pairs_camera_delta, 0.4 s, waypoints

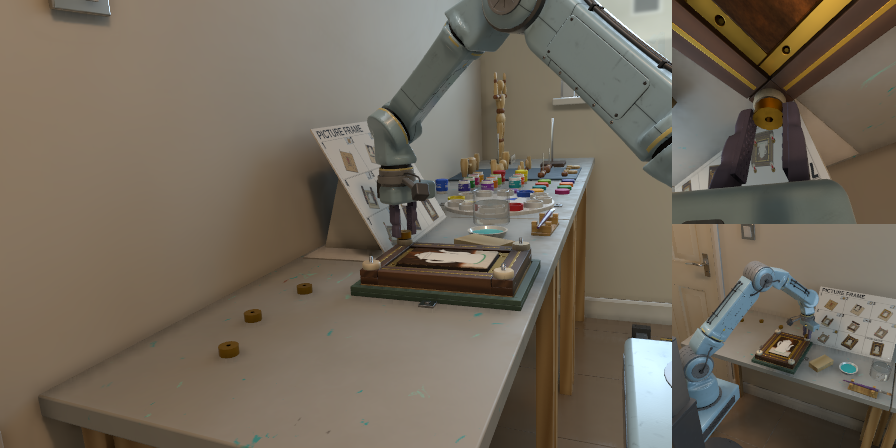R 118 12 1054, 6 98 21, -84 17 -51, 25. Base. Camera 304, -7 -98 -20

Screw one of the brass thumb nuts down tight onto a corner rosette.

position x=-1 y=+2 z=+12 rotation rx=+3.3 ry=+53.9 rz=+11.7 grip=-25 | base forward=+0 left=+0 turn_left=+0.0
